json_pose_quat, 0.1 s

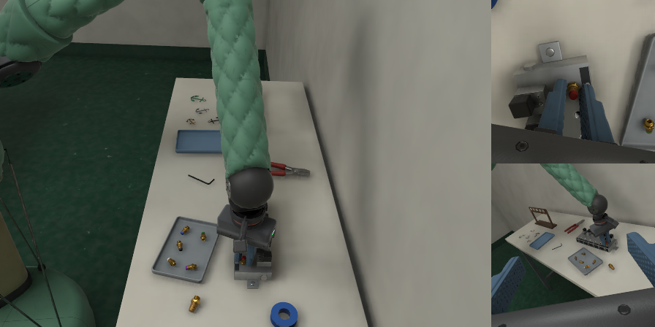R 649 -93 1227, -5 98 -19, 100 3 -9, 110. L 708 404 847, 0 -1 -100, -93 -37 0, 16. Camera 1085 -33 1563, -52 58 -62, 72 69 5
{"right": {"position": [0.649, -0.093, 1.227], "rotation": [0.481, -0.556, -0.534, -0.417], "gripper": 0.110}, "left": {"position": [0.708, 0.404, 0.847], "rotation": [0.002, 0.829, -0.559, 0.002], "gripper": 0.016}}

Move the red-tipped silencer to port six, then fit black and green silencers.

{"left": {"rotation": [0.003, 0.835, -0.550, 0.001]}}
